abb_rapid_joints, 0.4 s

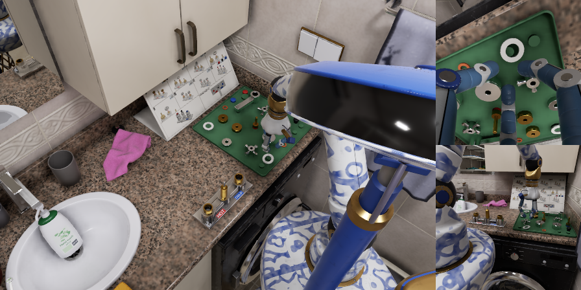R joints -14 25 -12 112 8 45 -73, 481 29 83, 0 1 -100, 34 94 1, 26, tips 0 -21 147, 18 10 146, -18 11 147. Torso joints 569. Base. Camera -261 428 1071, 61 -17 -77, -26 -97 1
MoveAbsJ [-13.9,24.8,-12.4,111.6,8.0,44.6,-72.9], vmax, fine, tool0;
g_MoveTo 26.2;
Set_thumb [0.0,-21.0,146.6];
Set_index [18.3,10.2,146.5];
Set_middle [-18.5,10.7,146.8];
Set_torso [569.3];
Set_base [0.0,0.0,0.0];

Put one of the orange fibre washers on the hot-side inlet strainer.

MoveAbsJ [-5.8,30.5,-12.8,104.1,9.1,46.2,-86.5], vmax, fine, tool0;
Set_thumb [0.0,-20.6,146.6];
Set_index [18.4,10.2,146.4];
Set_middle [-18.6,10.6,146.7];
Set_torso [568.4];
